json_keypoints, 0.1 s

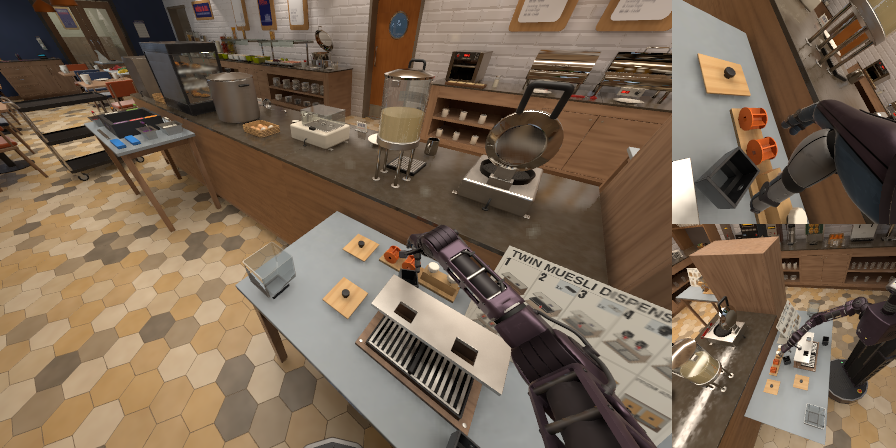R 634 -148 187, 7 -10 -99, 99 16 5, 80, tips 12 -7 104, 20 85 105, 6 85 105, -9 34 55, -18 33 49. Base. Head 10 41. Camera 135 12 720, 75 13 -65, 17 -99 0
{"arm": {"points": [625.7, -136.5, 306.3, 584.1, -156.0, 184.6, 683.0, -140.3, 189.7], "thumb": [12.5, -7.3, 104.2], "index": [20.1, 85.5, 105.3], "middle": [5.5, 85.5, 105.2], "ring": [-8.6, 33.7, 55.3], "little": [-18.2, 33.3, 49.5]}, "base": [0.0, 0.0, 0.000], "head": [0.170, 0.707]}

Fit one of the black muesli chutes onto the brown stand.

{"arm": {"points": [625.7, -147.6, 281.4, 582.5, -153.1, 158.9, 682.2, -147.6, 164.3], "thumb": [12.6, -6.6, 104.4], "index": [20.2, 85.6, 105.6], "middle": [5.5, 85.6, 105.2], "ring": [-8.6, 33.6, 55.3], "little": [-17.5, 33.3, 48.7]}, "base": [-0.1, 0.0, 0.000]}
